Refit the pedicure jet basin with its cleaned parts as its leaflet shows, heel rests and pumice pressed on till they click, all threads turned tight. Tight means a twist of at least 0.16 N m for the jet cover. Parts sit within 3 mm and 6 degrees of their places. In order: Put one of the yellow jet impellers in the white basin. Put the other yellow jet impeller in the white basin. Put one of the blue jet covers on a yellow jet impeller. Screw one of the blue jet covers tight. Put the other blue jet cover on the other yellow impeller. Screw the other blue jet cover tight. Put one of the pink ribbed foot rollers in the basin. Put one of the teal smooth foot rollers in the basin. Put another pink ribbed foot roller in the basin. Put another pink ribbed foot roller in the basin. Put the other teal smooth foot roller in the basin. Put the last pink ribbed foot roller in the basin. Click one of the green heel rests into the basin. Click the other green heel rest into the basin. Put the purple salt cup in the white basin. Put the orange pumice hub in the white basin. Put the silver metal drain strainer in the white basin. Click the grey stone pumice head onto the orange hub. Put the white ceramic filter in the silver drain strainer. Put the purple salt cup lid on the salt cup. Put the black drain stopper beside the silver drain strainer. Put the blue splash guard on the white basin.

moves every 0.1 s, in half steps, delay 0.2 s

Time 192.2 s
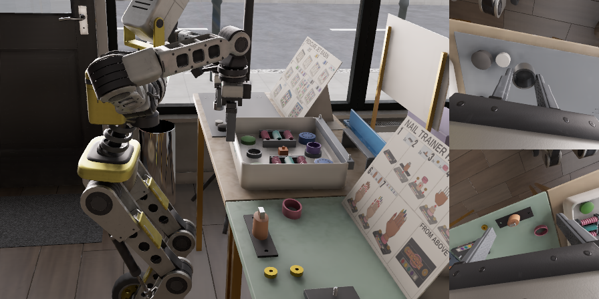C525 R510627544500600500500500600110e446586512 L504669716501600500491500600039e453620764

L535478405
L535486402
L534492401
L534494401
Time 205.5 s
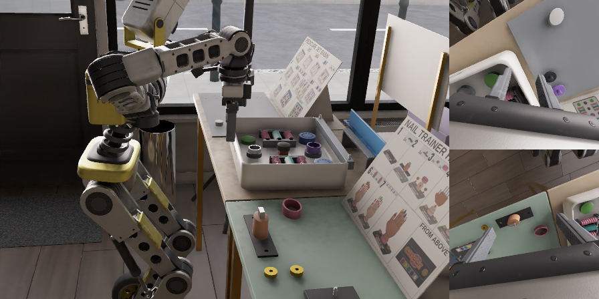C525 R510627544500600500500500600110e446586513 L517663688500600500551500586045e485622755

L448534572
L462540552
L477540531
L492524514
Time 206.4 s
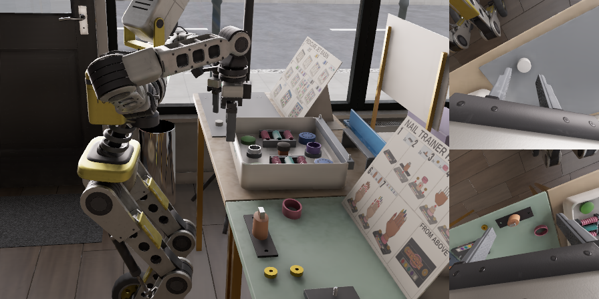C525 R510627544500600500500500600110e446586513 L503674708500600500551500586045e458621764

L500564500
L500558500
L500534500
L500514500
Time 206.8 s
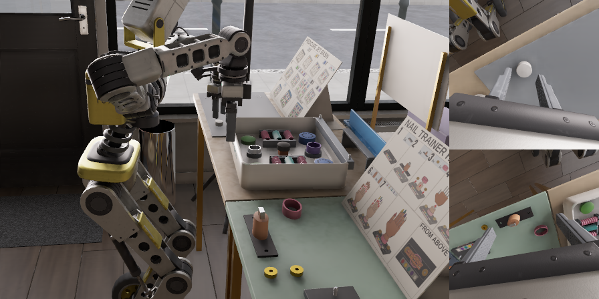C525 R510627544500600500500500600110e446586513 L503683708499600500551500586045e458623763

hold
hold
L500500500500500500476
hold
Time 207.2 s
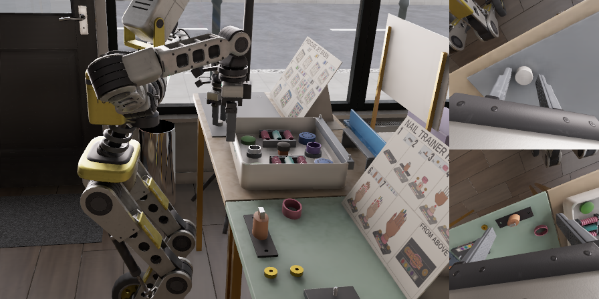C525 R510627544500600500500500600110e446586513 L504686708500600500551500586045e459623763

hold
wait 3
L501474496500500500490
L503446492
L510426476
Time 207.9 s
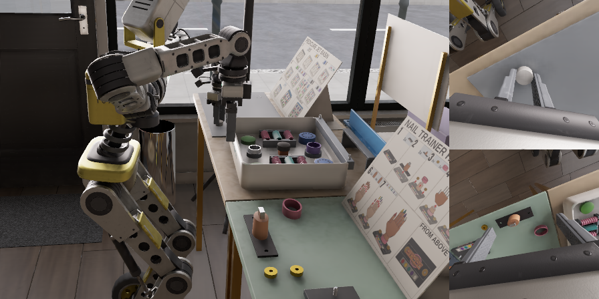C525 R510627544500600500500500600110e446586513 L503685708500600500551500586029e459623763

L515420456e564494487
Re499496499 L525428435e596492474
Re499498501 L532444416e619494457
L535466405e626496442
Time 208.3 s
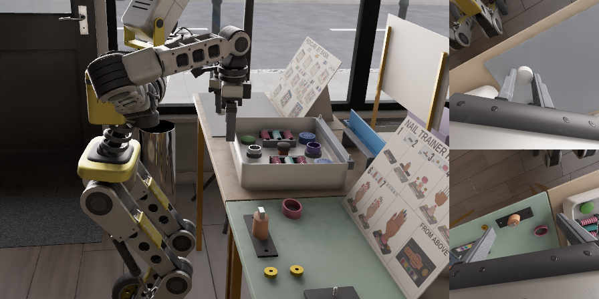C525 R510627544500600500500500600110e446585512 L506669700500600500551500586029e472622760

L538480400
L539490398
L538498397
L538504397
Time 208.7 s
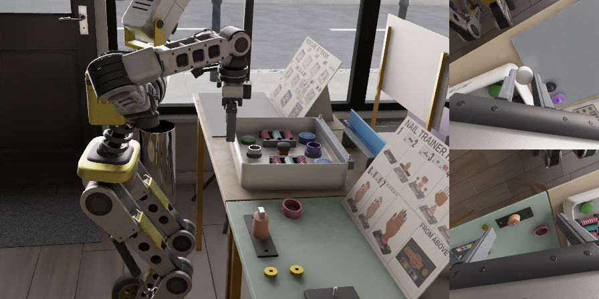C525 R510627544500600500500500600110e446585513 L514662679499600501551500586029e498621745

L538506397
L539508398
L539512398
L539520401
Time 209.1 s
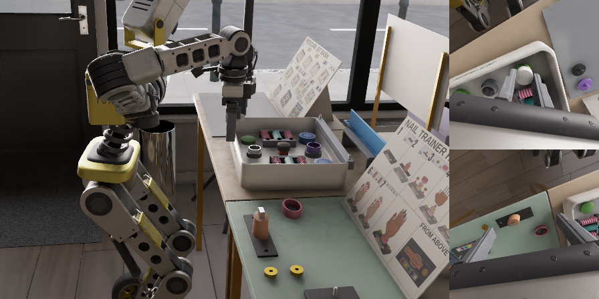C525 R510627544500600500500500600110e446585513 L523663657499600501551500586029e514621724

L534530409
L525540435
L517542460
L510528482
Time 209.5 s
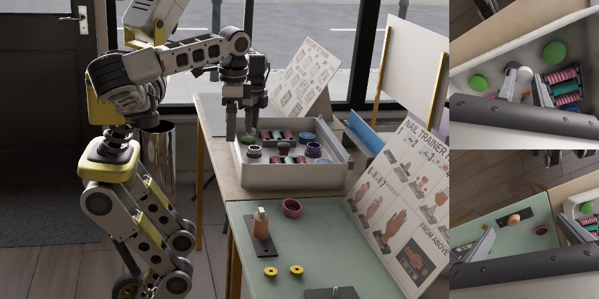C525 R510627544500600500500500600110e446585513 L531667636499600501551500586029e521624705

hold
L500502500
hold
hold
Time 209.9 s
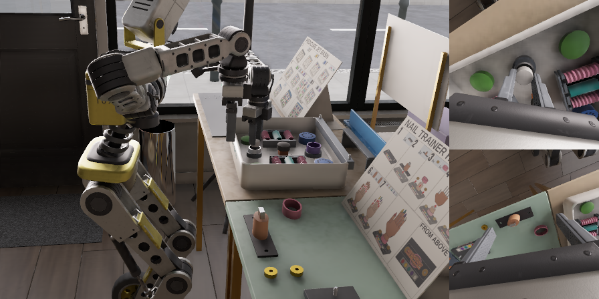C525 R510627544500600500500500600110e446585513 L532672633500600500551500586029e521625703

hold
L501504501
L501510501e500498500
L500520500
L500522500
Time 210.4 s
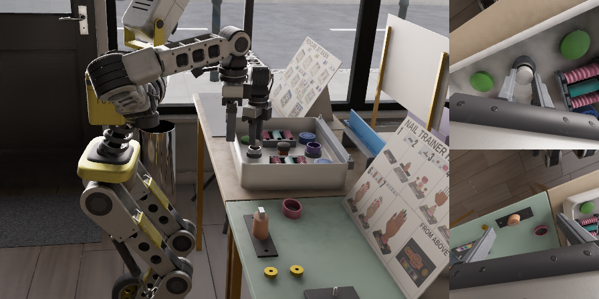C525 R510627544500600500500500600110e446585513 L532673633500600500551500586029e521625704

L500516500
hold
hold
hold
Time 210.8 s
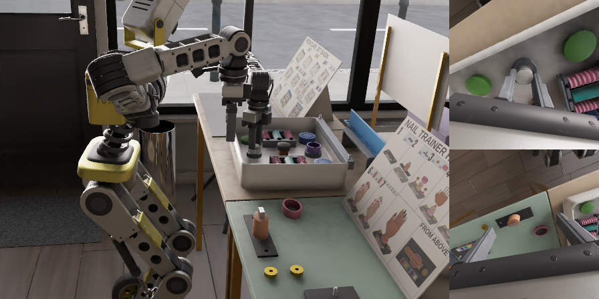C525 R510627544500600500500500600110e446585513 L532677633500600500551500586029e521627704

L500500500500500500510
hold
hold
hold
hold
